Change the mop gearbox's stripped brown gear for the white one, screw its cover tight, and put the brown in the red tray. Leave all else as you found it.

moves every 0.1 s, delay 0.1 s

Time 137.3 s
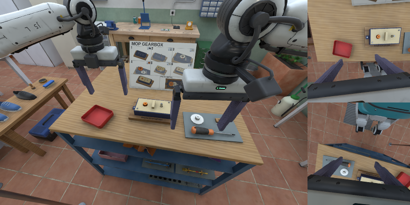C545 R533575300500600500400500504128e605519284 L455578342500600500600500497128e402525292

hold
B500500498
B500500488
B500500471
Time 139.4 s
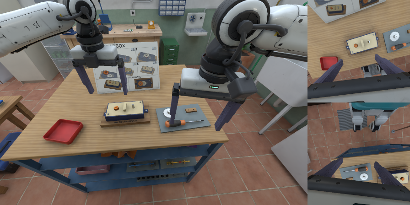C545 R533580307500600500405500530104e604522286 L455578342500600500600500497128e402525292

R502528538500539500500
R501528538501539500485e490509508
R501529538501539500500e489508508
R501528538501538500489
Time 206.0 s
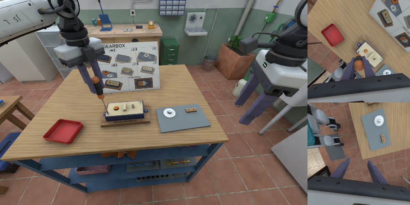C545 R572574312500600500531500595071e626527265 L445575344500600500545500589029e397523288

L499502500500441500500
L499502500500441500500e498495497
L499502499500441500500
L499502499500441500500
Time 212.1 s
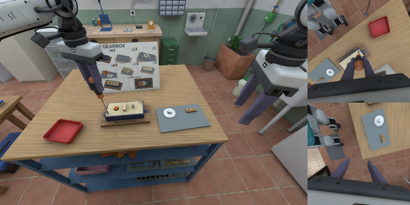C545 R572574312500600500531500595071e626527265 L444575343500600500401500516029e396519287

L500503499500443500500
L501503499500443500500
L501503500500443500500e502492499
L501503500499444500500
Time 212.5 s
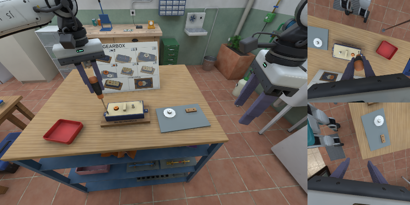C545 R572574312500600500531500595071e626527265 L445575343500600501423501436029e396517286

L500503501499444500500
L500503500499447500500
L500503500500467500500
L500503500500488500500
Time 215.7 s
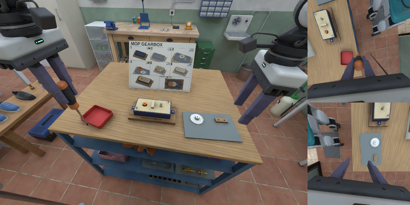C545 R571574313500600500531500595071e626527265 L436562316500600500479500402029e381514269

L499500499 B500500577
B500500578
B500500578
B500500576
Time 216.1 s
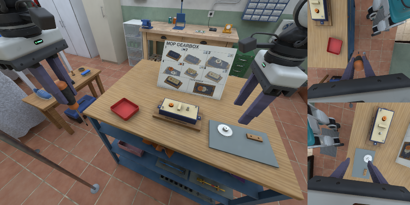C545 R571574313500600500531500595071e626527265 L436562316501600500479500402029e381514269

B500500573
B500500569
B500500564
B500500558
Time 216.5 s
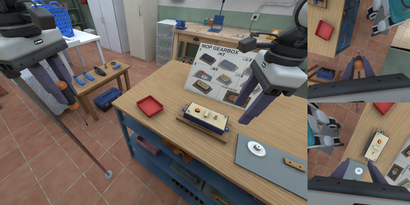C545 R571574313500600500531500595071e627527262 L436562316501600500479500402029e382514272

B500500550
L501499501 B500500541
B500500532
R501500499 L501500500 B500500522
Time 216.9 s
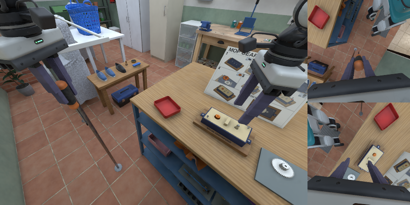C545 R571574313500600500531500595071e626527265 L436562316501600500479500402029e381514269

L501500500 B500500512
R501500499
R501500500
hold
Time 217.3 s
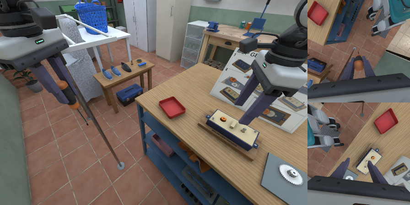C545 R572574312500600500531500595071e626527265 L437562316500600500479500402029e381514269

L500500500
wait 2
R508510506500506500500
R516521512500512500500
R522529516500516500500
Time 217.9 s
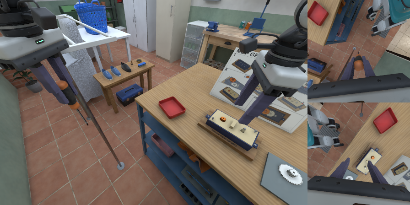C545 R574577314500600500537500593071e627529264 L437562316500600500479500402029e381514269

R525532520500518500500
R526533521500519500500
R526533520501519500500
R523529517501516500500
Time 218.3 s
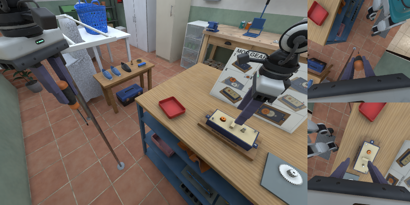C545 R583589322500600499558501582071e628533263 L437562316500600500479500402029e381514269

R518523514501513500500
R510513508501508500500
hold
R500500500
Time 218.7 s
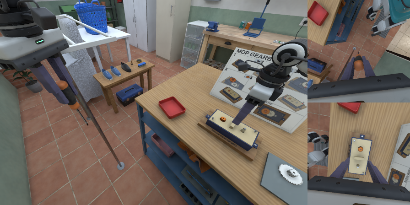C545 R591600328499600500573501568071e628537262 L437562316500600500479500402029e381514269

hold
R500501500
R500510500
R500520500
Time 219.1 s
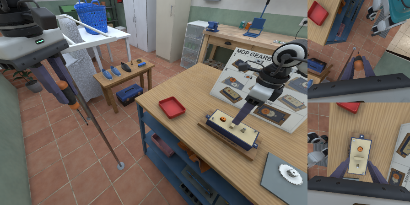C545 R591600328499600500573500568071e628537262 L437562316500600500479500402029e381514269

R500524500
R500523500
R500519500
R500514500
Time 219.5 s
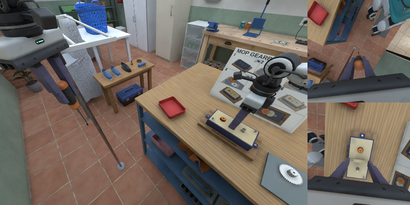C545 R591610328500600500573500568071e628540262 L437562316500600500479500402029e381514269

R499507500
R499502500
R500500500
R501500500500500500460
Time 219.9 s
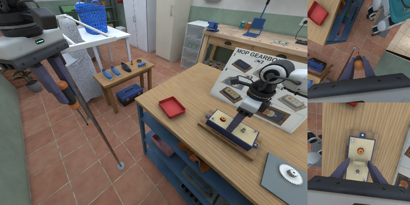C545 R591613328500600500573500569071e628541262 L437562316500600500479500402029e381514269

R500500500500500500460
R500500500500500500460
R500500500500500500460
R500500500500500500460
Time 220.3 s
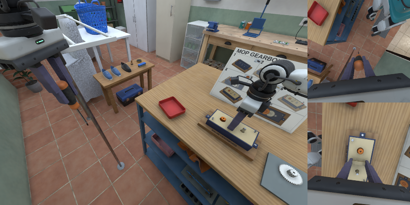C545 R591613328500600500573500569049e628541262 L437562316500600500479500402029e381514269

R500500500500500500490
R500500500500500500490
R500500500500500500490
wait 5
R500495500e500494501
R500489500
R500482500
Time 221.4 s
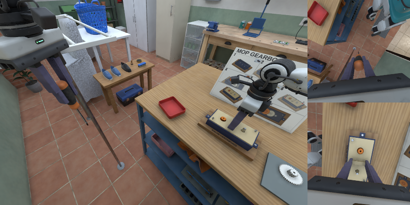C545 R591611328500600500573500569049e628539262 L437562316500600500479500402029e381513269

R501478500
R503475502
R507476504
R515485509
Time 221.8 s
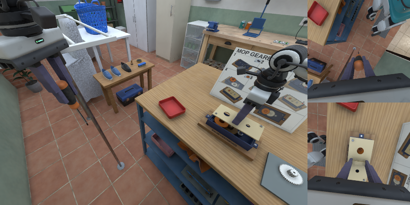C545 R593600329499600500573500569049e628536262 L437562316500600500479500402029e381513269

R521495513
R523499515
R521500513
R513500507
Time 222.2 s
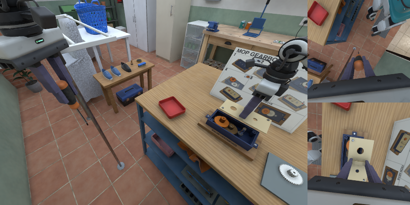C545 R602599334499600500573501569049e627536264 L437562316500600500479500402029e381513269

hold
hold
hold
R515500489
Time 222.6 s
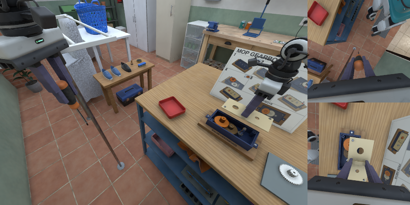C545 R603599335500600500573500569049e627536264 L437562316500600500479500402029e381513269

R531499477
R540499470
R543500468
R544500468
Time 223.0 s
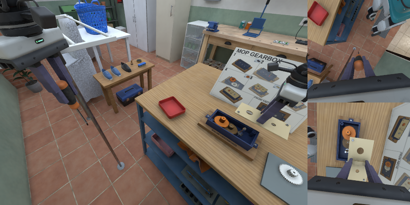C545 R620599323499600501573500569049e634537249 L437562316500600500479500402029e381513269

R544500468
R544500468
R544500468
R544500468
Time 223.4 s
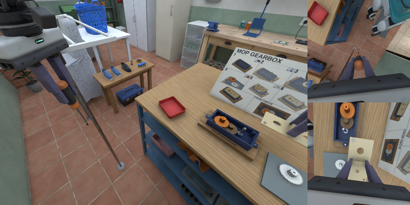C545 R639599309499600501573500569049e638538234 L437562316500600500479500402029e381514269

R544500467
R544500467
R543502469
R536512474
